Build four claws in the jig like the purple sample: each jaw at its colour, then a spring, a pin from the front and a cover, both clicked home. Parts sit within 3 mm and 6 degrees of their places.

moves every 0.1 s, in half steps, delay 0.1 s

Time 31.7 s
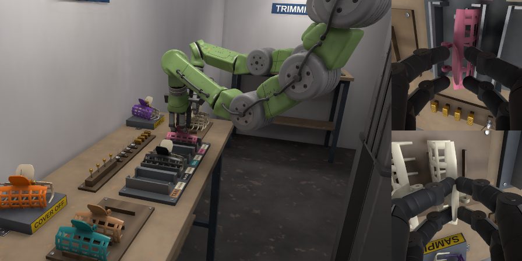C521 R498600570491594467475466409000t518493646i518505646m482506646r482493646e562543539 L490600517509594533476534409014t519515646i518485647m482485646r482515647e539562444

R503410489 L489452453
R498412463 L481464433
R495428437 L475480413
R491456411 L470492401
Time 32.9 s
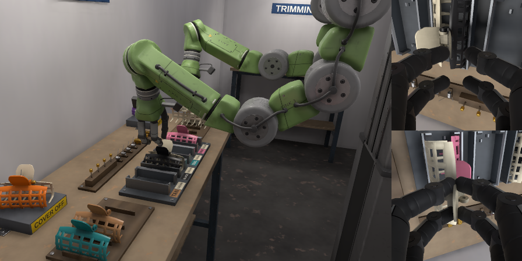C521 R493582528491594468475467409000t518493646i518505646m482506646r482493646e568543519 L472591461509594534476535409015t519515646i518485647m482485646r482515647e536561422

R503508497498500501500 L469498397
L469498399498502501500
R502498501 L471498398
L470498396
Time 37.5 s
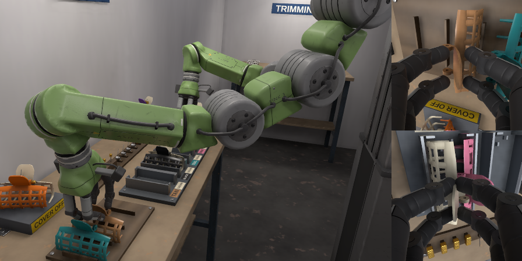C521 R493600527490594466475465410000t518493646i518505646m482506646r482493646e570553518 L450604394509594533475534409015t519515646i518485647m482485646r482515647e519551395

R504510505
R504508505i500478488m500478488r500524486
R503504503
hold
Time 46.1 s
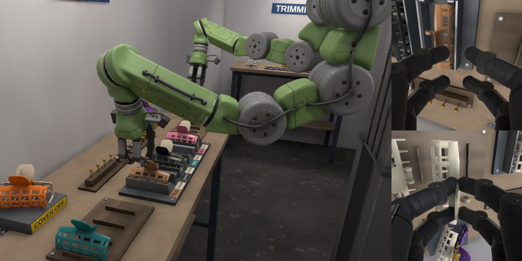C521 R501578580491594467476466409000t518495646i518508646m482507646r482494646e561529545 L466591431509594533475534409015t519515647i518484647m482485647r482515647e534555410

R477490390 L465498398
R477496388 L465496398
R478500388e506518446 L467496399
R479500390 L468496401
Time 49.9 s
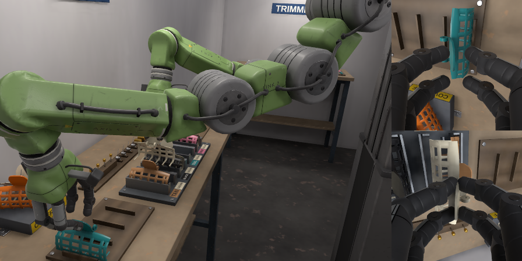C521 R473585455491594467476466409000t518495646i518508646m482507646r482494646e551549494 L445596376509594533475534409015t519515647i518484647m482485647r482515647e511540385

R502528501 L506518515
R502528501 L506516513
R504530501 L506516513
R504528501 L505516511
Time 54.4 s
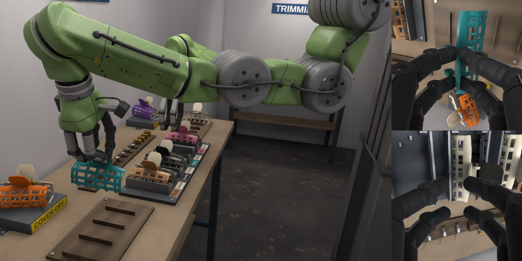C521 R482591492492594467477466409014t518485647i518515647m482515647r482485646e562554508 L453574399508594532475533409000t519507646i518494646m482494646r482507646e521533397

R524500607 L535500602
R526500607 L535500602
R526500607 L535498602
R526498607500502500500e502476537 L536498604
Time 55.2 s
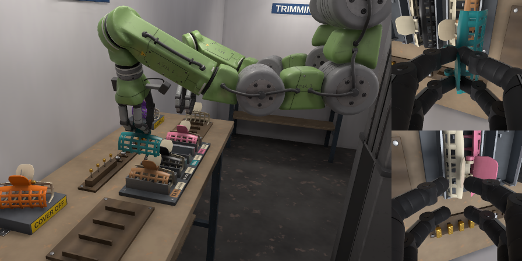C521 R493591538491594466476465409014t518485647i518515647m482515647r482485646e565548524 L467574443509594532475533409000t519507646i518494646m482494646r482507646e534542415

R526498605 L535500600
R526498605 L535498600
R526496605502502499500 L535498600
R526496605 L534498598
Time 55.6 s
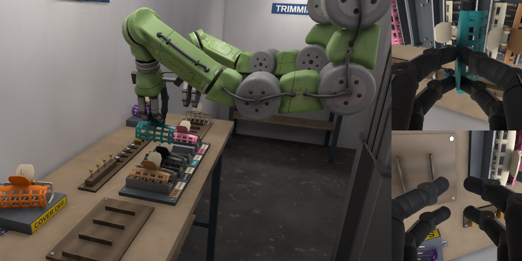C521 R498591561491594466476465409014t518485647i518515647m482515647r482485646e564543535 L475574465509594532475533409000t519507646i518494646m482494646r482507646e536547423

R526496605 L534500596
R526498605 L536502596
R525498601 L529514581
R524500599 L521534559
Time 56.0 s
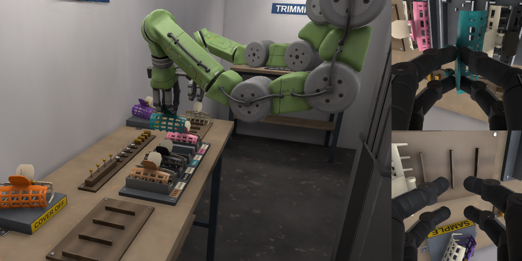C521 R503591585492594466476465410014t518485647i518515647m482515647r482485646e561537549 L482575487509594532475533409000t519507646i518494646m482494646r482507646e536551432

R519508580 L513550532
R511520547502502501500 L507560509
R505522519 L503558497
L500550494
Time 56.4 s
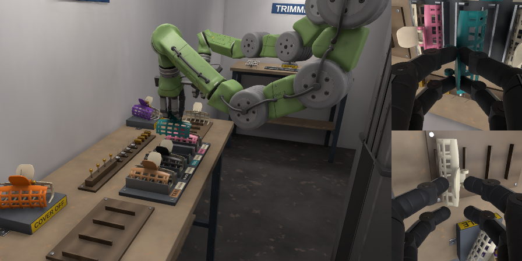C521 R507593602491594466475465410014t518485647i518515647m482515647r482485646e559531561 L485585496509594532475534409000t519507646i518494646m482494646r482507646e537558435

L501534496
R503498495
L501502498
hold
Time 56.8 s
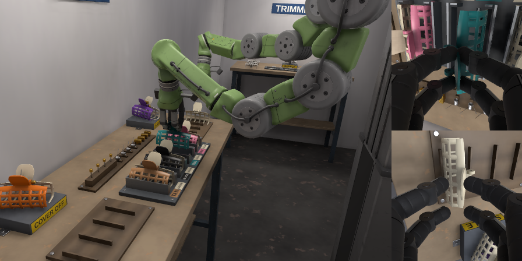C521 R507595603491594467475466409014t518485647i518515647m482515647r482485646e559532561 L485592496509594533475534409000t519507646i518494646m482494646r482507646e539561434

hold
hold
hold
R502496491 L500498494
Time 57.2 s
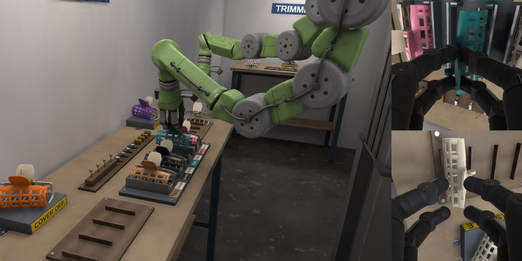C521 R507595603491594467475466409014t518485647i518515647m482515647r482485646e559532561 L485593496509594533475534409000t519507646i518494646m482494646r482507646e539562434

R502496491 L500498494
hold
hold
hold
R500508492 L501510496
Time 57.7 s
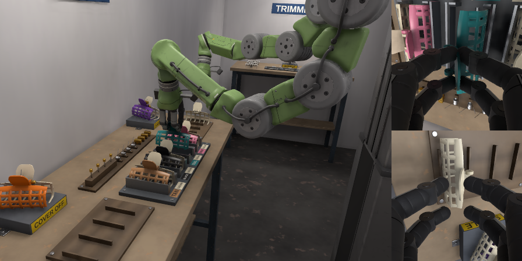C521 R507595602491594467475466409014t518485647i518515647m482515647r482485646e560532561 L484593495509594533475534409000t519507646i518494646m482494646r482507646e539562434

R498518486 L500520494
R499522482 L500522494
R499520484 L501518496
R498518486 L501516498
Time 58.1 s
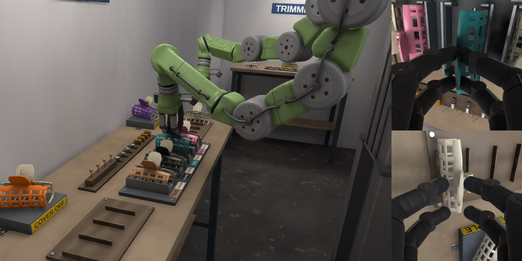C521 R507598600491594467475466410014t518485647i518515647m482515647r482485646e560535559 L484596495509594533475534409000t519507646i518494646m482494646r482507646e539563433

R498518486 L503514497
R499516488 L501512498
R501514487 L501514498
R501508489 L501512496
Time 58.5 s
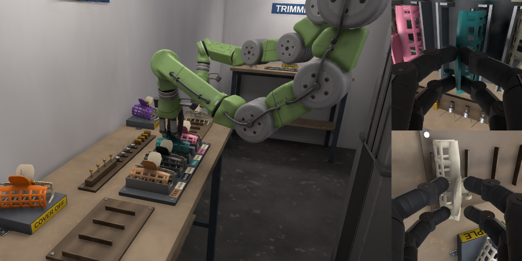C521 R506603598491594467475466409014t518485647i518515647m482515647r482485646e560537558 L484599495509594533475534409000t519507646i518494646m482494646r482507646e540564433

L500510494
L500510494
L500510494
hold
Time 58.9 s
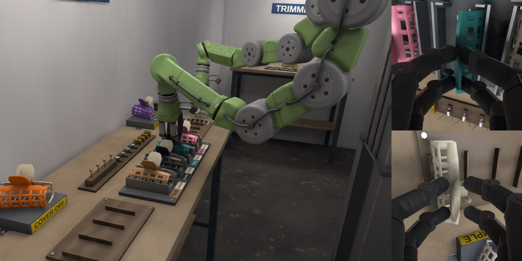C521 R506604597491594467475466409014t518485647i518515647m482515647r482485646e560539557 L484602495509594533475534409000t519507646i518494646m482494646r482507646e540565432

hold
R501496498
hold
Rt500503500i500497500m500497500r500502500 Lt500489494i500517491m500518490r500481490
Rt500505500i500495500m500494500r500505500 Lt500496498i500506497m500507497r500493497
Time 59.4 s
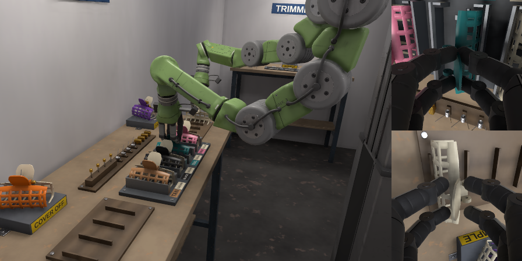C521 R506604597491594467475466409014t518485647i518515647m482515647r482485646e560538557 L484603494509594533475534409000t519507646i518494646m482494646r482507646e541565432

Rt500505500i500495500 Lt500501500i500499500m500499500r500501500
Rt500505500i500495500m500494500r500505500 Lt500501500i500499500m500499500r500501500
Rt500505500i500495500m500494500r500505500 Lt500502500i500499500m500499500r500502500
Rt500505500i500495500m500494500r500505500 Lt500502500i500498500m500498500r500502500
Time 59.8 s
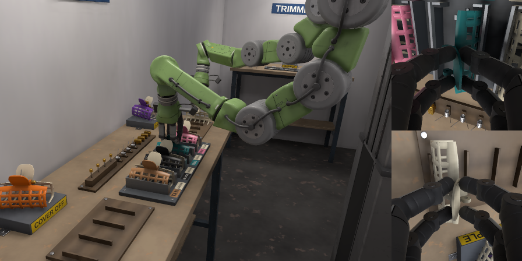C521 R506604597491594467475466409002t518491647i518510647m482509647r482490647e560538557 L484603494509594533475534409001t519509646i518492647m482492647r482509647e541565432

Rt500501500i500498500m500499500r500505500 Lt500505500i500494500m500494500r500506500
Rt500504498i500494497m500493497r500505498 Lt500506500i500493500m500492500r500506500
Rt500511494i500484492m500484491r500514492 Lt500504500m500494500
Rt500517491i500477487m500475486r500522487 Lm500497500
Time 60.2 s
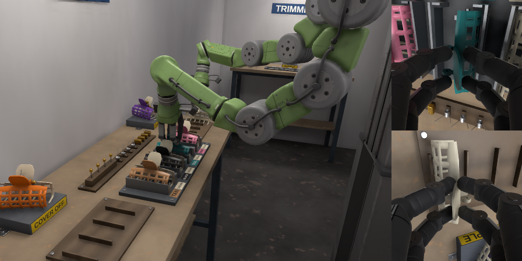C521 R506604597491594467475466409000t518493647i518508647m482508647r482492647e560538557 L484603494509594533475534409012t519514646i518486647m482486647r482514647e541565432

R501494498t500517490i500476486m500474485r500523486 L503496495
R501476498t500517491i500477487m500475486r500522487 L500480485r500501500
R501452498m500476486 L495462476
R503428497 L493450469
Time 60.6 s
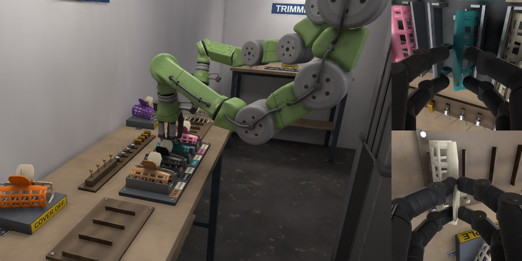C521 R506601597491594467475466409000t518494646i518507646m482506646r482493646e560538557 L484600493509594533475534409015t519515646i518484647m482484647r482515647e541565432

R503410495r500522488 L491450461500502500500
R501400489 L487460448501514502500
R497402476 L481474435500526506500
R491426446 L477484427498532509500
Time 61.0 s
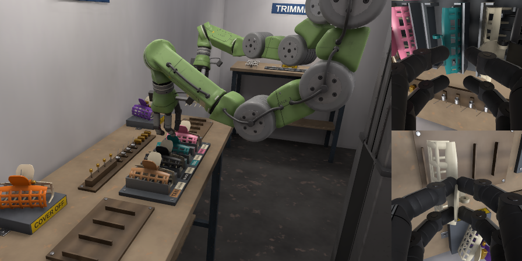C521 R506582596490594467475466409000t518494646i518507646m482506646r482493646e560531556 L481591483509594533469534411015t519515646i518484647m482484647r482516647e539562430

R485458417 L475488426496534509500
R482482399e506500440 L476488422497534511500e491486490
R483494395 L476488424497534511500
R483498395 L476490424497534511500
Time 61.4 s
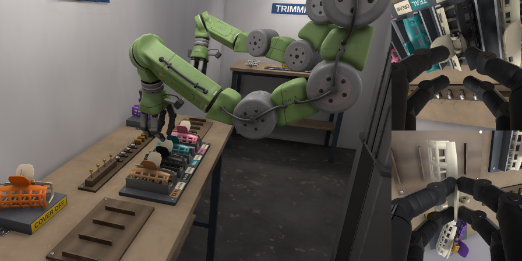C521 R502574579491594468475466409000t518494646i518507646m482506646r482493646e561528547 L475589467510595529446529421015t519515646i518484647m482484647r482516647e537558425

R481498395 L478492423496536509500
R481498395 L476490424497536511500
R483500397 L477490426499534511500
R483500397 L476488424497534511500
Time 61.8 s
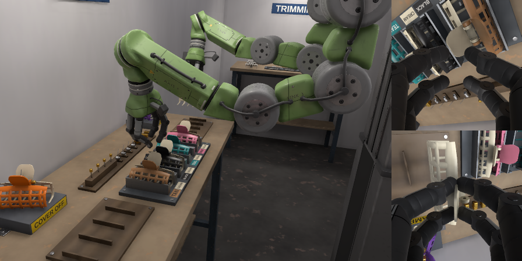C521 R498574557491594468475466409000t518494646i518507646m482506646r482493646e564533534 L470587451510596525425523438015t519515646i518484647m482484647r482516647e535553420

R481500397 L476490424497534511500
R481498397 L477490426497534511500
R481498397 L477488426496534509500
R484500399 L477488426496536509500
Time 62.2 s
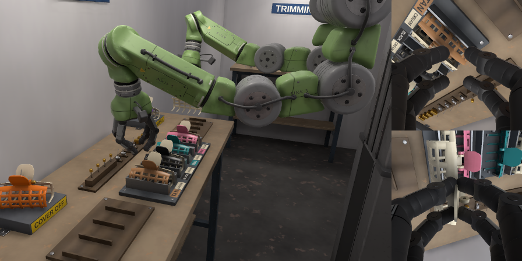C521 R493574535491594468475466409000t518494646i518507646m482506646r482493646e565538524 L464585435508597521410517459015t519515646i518484647m482484647r482516647e533547415

R484500399 L479490427497534511500
R482500401 L480490429497532511500
R483504405 L481490433499530511500
R486518423 L485492448498524507500
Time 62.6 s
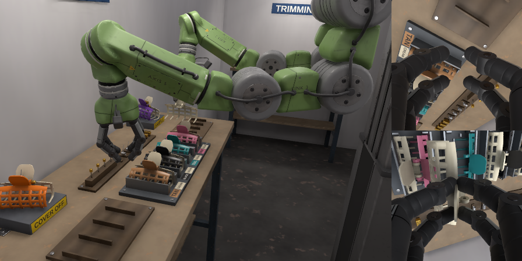C521 R489575513491594468475466409000t518494646i518507646m482506646r482493646e564543516 L459583419506598518402509482015t519515646i518484647m482484647r482516647e530542410

R490534444 L491494467497516505500
R498542470 L496494485499508504500
R501540489
R502524499
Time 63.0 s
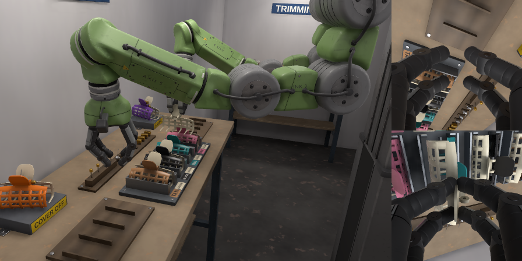C521 R487582502491594467475466409000t518494646i518507646m482506646r482493646e563550512 L457582413504598518400506492015t519515646i518484647m482484647r482516647e529540407

hold
hold
hold
hold
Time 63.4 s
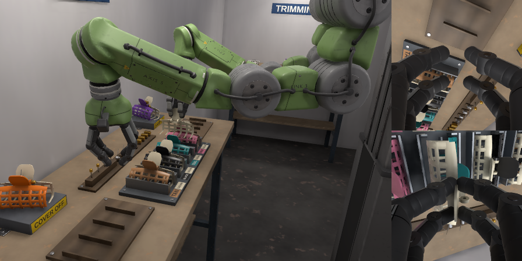C521 R487584503491594467475466409000t518494646i518507646m482506646r482493646e564552512 L457582413504598517400506492015t519515646i518484647m482484647r482516647e529540407

hold
R505500503 L503498503
R505502505 L504498505
R504500505
hold
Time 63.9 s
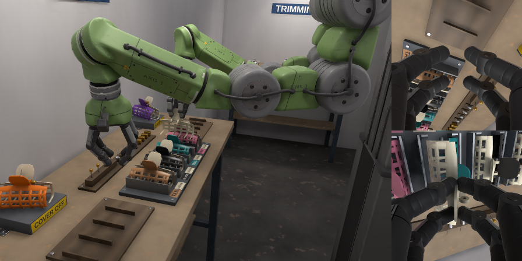C521 R487584503491594467475466409000t518494646i518507646m482506646r482493646e564553512 L457582413504598517400506492015t519515646i518484647m482484647r482516647e529540408

hold
R502508499
R502518499
R502524499
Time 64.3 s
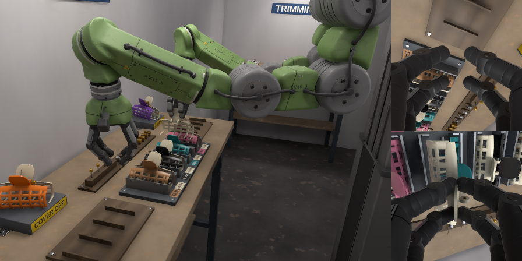C521 R487585503491594467475466409000t518494646i518507646m482506646r482493646e564553512 L457582413504598517400506492015t519515646i518484647m482484647r482516647e529540408

R502526499
R502528501
R502528501
R502528501
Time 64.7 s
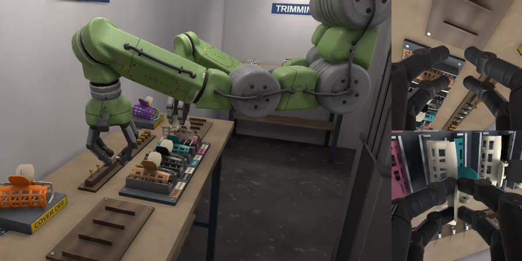C521 R487591503491594467475466409000t518494646i518507646m482506646r482493646e565556511 L457582413504598517400506492015t519515646i518484647m482484647r482516647e529540408

R502524499
R502514499
hold
hold
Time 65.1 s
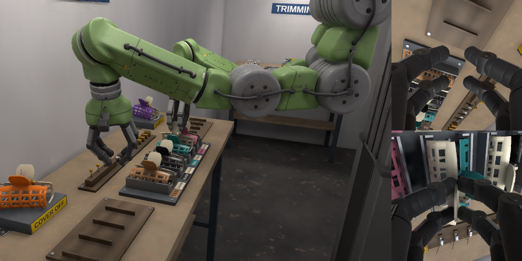C521 R487596503491594467475466409000t518494646i518507646m482506646r482493646e566558511 L457582413504598517400506492015t519515646i518484647m482484647r482516647e529540408

hold
R502504501
R502510501
R502514501
R502514501
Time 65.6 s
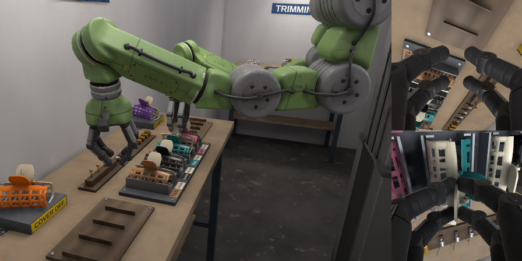C521 R487597503491594467475466409000t518494646i518507646m482506646r482493646e566559511 L457582413504598517400506492015t519515646i518484647m482484647r482516647e529540408

R503514503
R503512503
R503510503
R504510505
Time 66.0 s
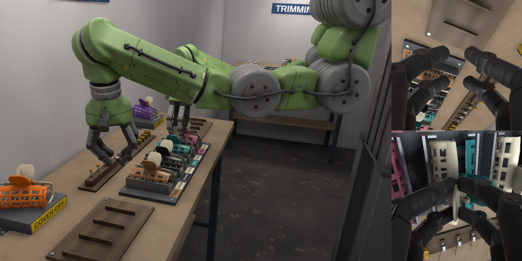C521 R487600503491594467475466409000t518494646i518507646m482506646r482493646e567560511 L457582413504598517400506492015t519515646i518484647m482484647r482516647e529540408

R504510505
R504508505
R503504503
hold
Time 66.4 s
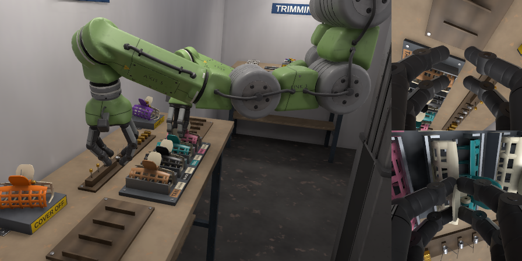C521 R487603504491594467475466409000t518494646i518507646m482506646r482494646e567560511 L457582413504598517400506492015t519515646i518484647m482484647r482516647e529540408

hold
Rt500512494i500483492m500481491r500517492
Rt500504498i500494497m500493497r500506497
Rt500499500i500501500m500501500r500499500
Rt500499500m500501500
Rt500499500i500502500m500502500r500499500
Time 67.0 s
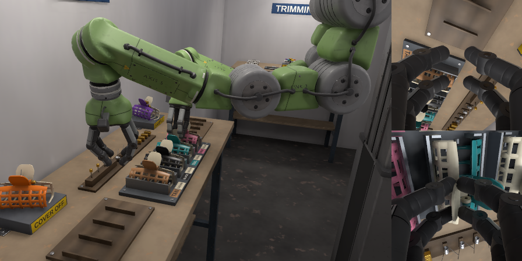C521 R487603504491594467475466409000t518492647i518508646m482508647r482492646e567561511 L457582413504598517400506492015t519515646i518484647m482484647r482516647e529540408

Rt500498500i500502500m500502500r500498500
Rt500495500i500506500m500506500r500495500
Rt500494500i500506500m500506500r500494500
hold
R502500501
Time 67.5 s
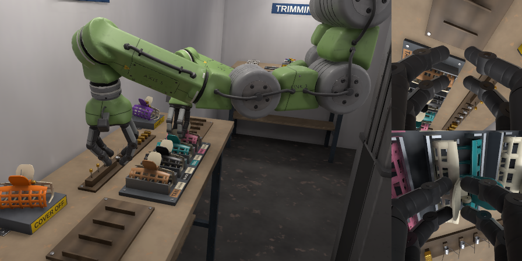C521 R487603504491594467475466409010t518487647i518513646m482513647r482488646e567560511 L457582413504598517400506492015t519515646i518484647m482484647r482516647e529540408

R503498503r500498500
R505482511
R508464521
R507450525
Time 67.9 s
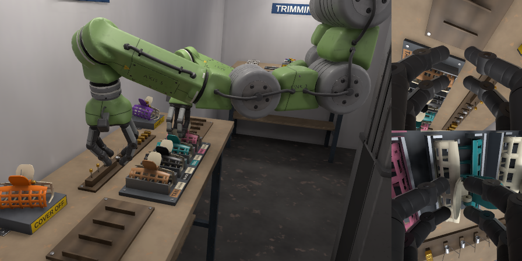C521 R487601505491594467475466409014t518485647i518515646m482515647r482485646e567560512 L457582413504598517400506492015t519515646i518484647m482484647r482516647e529540408

R505446524500496500500
R499456517504488501500
R490466509509478504500
R486474502512472505500
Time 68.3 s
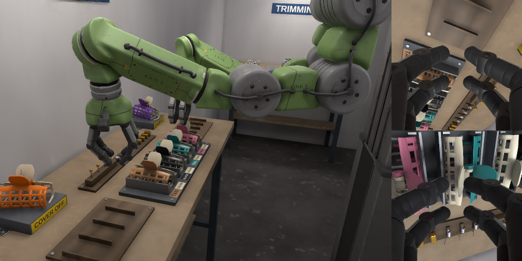C521 R488591510492594468479467408014t518485647i518515646m482515647r482484646e565555514 L457582413504598517400506492015t519515646i518484647m482484647r482516647e529540408

R485476498512468505500
R483478499512468507500
R482478497512470507500
R487482498510474506500
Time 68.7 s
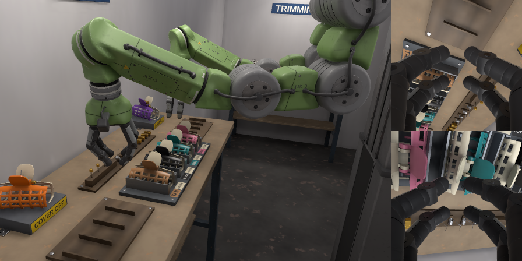C521 R484586510494597475501475403014t518485647i518515646m482515647r482484646e560549513 L457582413504598517400506492015t519515646i518484647m482484647r482516647e529540408

R489484497507478504500
R493492498505486503500
R498496501
hold
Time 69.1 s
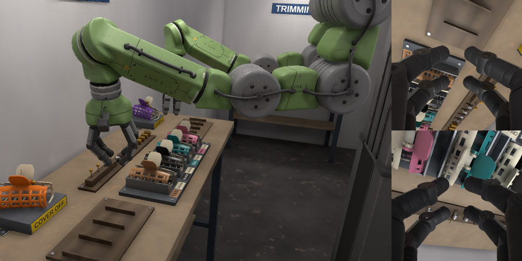C521 R481584509495598480517481403014t518485647i518515646m482515647r482484646e557546512 L457582413504598517400506492015t519515646i518484647m482484647r482516647e529540408

hold
Rt500497501i500503501m500503501r500497501
Rt500483505i500517505m500517504r500483505
Rt500463505i500538505m500538504r500463505
Rt500454500i500550500m500550499r500450500
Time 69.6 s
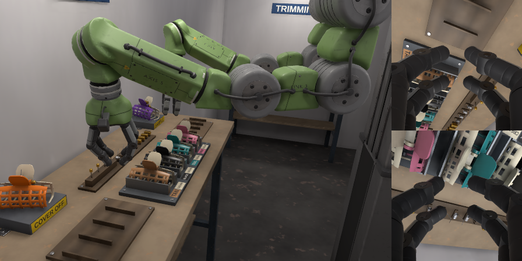C521 R481584509495598480518481403034t518475650i518525650m482524650r482475650e557546512 L457582413504598517400506492015t519515646i518484647m482484647r482516647e529540408

Rt500461495i500543495m500543495r500458495
Rt500475494
Rm500511497
hold
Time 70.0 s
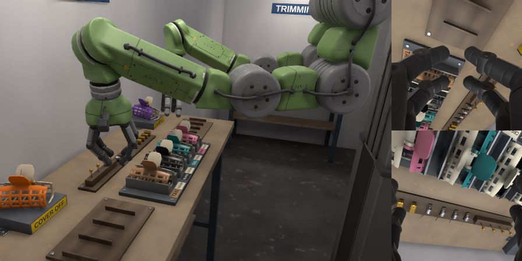C521 R481584509495598480517481403126t518428647i518572647m482572647r482429647e557546512 L457582413504598517400506492015t519515646i518484647m482484647r482516647e529540408

Rt500499500i500501500
Rr500499500
hold
R500500494501494502500t500509500i500494500m500494500r500506500
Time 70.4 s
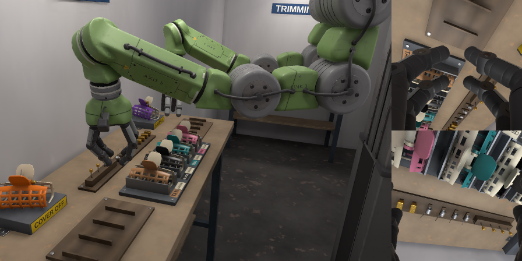C521 R481584509495598480517481403126t518426646i518574647m482574647r482426646e557546512 L457582413504598517400506492015t519515646i518484647m482484647r482516647e529540408

R493502483501484504500t500513500i500488500m500489500r500512500
R484504473504474505500t500511500i500489500m500488500r500512500
R481506468504468505500t500508500i500490500m500489500r500511500
R480506466504464505500t500506500i500489500m500489500r500511500
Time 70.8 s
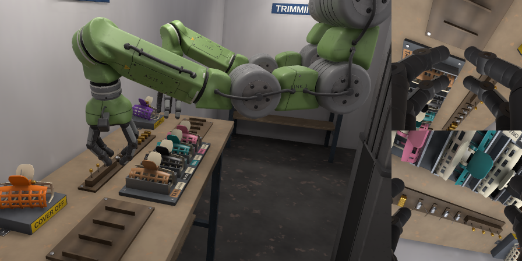C521 R478585505495598481531483407108t518439647i518562647m482562647r482438647e555546510 L457582413504598517400506492015t519515646i518484647m482484647r482516647e529540408

R481506464504464505500t500505500i500489500m500489500r500512500
R481506464502464508500t500505500i500490500m500489500r500511500
R482506466502464508500t500506500i500489499m500489498r500512497
R480506466504464507500t500507500i500489495m500489494r500512492
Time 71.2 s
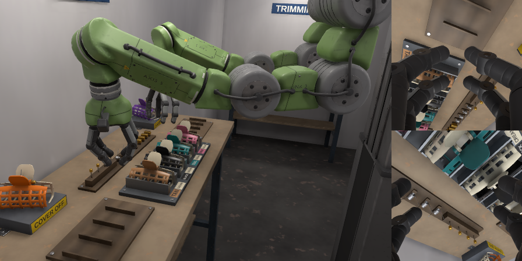C521 R473586498496598482556487418088t518446647i518550647m482549647r482452647e551544507 L457582413504598517400506492015t519515646i518484647m482484647r482516647e529540408

R480506466504466505500t500508500i500489491m500488489r500513487
R480506466502466506500t500509498i500488485m500488486r500512487
R482506466502464508500t500509494i500489488m500489489r500510491
R481506464504464507500t500509491i500490493m500490494r500510496
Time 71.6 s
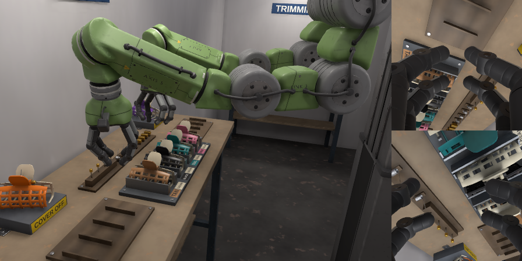C521 R468588490497599483576491436061t518456646i518534635m482533634r482469633e546542504 L457582413504598517400506492015t519515646i518484647m482484647r482516647e529540408

R480506466504466507500t500509488i500490498m500490498r500506499
R480506466502466508500t500511489i500494499m500495500r500505500
R482504466502464506500t500509493i500494500m500495500r500504500
R483504469504468505500t500508497i500497500
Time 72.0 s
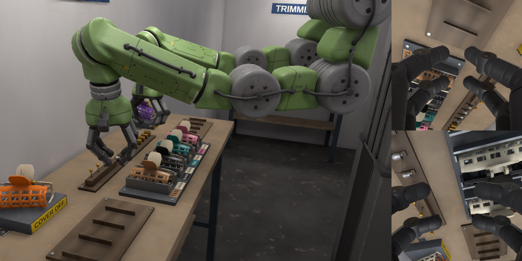C521 R463590482497599485591497458038t518469632i518524631m482523631r482476631e542540500 L457582413504598517400506492015t519515646i518484647m482484647r482516647e529540408

R487504477504474505500t500507499
R494502485501484504500t500504499i500498499m500499499r500502499
Rt500505498i500493497m500494497r500507497
R502498501t500502500i500499500m500500501r500501500
